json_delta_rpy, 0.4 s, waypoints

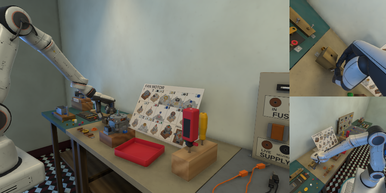R 651 49 38, 4 -22 -97, 97 -21 9, 0, tips 24 55 155, 26 78 157, 9 62 97, -14 58 87, -30 57 78. Base. Camera -80 -742 366, 81 56 -17, 57 -82 -1

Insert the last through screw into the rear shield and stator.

{"arm": {"position": {"x": -0.8, "y": -2.7, "z": 28.5}, "rotation": {"roll": 0.3, "pitch": 0.3, "yaw": 0.0}, "thumb": {"thumb_x": 1.0, "thumb_y": 3.1, "thumb_z": -1.5}, "index": {"index_x": 0.3, "index_y": -1.7, "index_z": -1.0}, "middle": {"middle_x": -0.1, "middle_y": -0.2, "middle_z": 0.0}, "ring": {"ring_x": -0.1, "ring_y": -0.3, "ring_z": 0.8}, "little": {"little_x": 0.4, "little_y": -0.1, "little_z": 0.3}}, "base": {"forward": -0.1, "left": -0.6, "turn_left": 0.0}}
